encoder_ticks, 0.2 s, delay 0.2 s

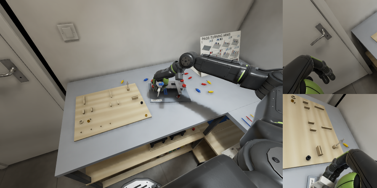R joints 80 71 -85 98 100 -52 -23, 495 -312 128, 0 0 -100, 71 70 0, 9, tips 15 34 124, 24 59 125, 6 59 125, -10 42 57, -22 41 52. L joints 123 84 -91 108 88 -85 25, 427 417 342, 0 -1 -100, -100 -1 0, 33, tips 15 -23 124, 24 -70 125, 6 -71 125, -10 -40 66, -21 -39 60. Torso joints 403. Base. Head -23 46. Camera 96 -31 573, 64 -27 -72, -39 -92 0
2962,2855,1084,3164,3183,1462,1790,9,15,34,124,24,59,125,6,59,125,-10,42,57,-22,41,52,3453,3000,1007,3272,3049,1079,2329,33,15,-23,124,24,-70,125,6,-71,125,-10,-40,66,-21,-39,60,403,0,0,2048,1787,2568

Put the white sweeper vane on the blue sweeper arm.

2978,2807,1097,2944,3386,1302,1398,0,15,41,122,23,54,124,6,56,124,-10,41,58,-22,41,52,3454,2999,1008,3272,3049,1078,2329,33,15,-23,124,24,-71,126,6,-71,125,-10,-40,66,-21,-39,60,402,0,0,2048,1787,2568
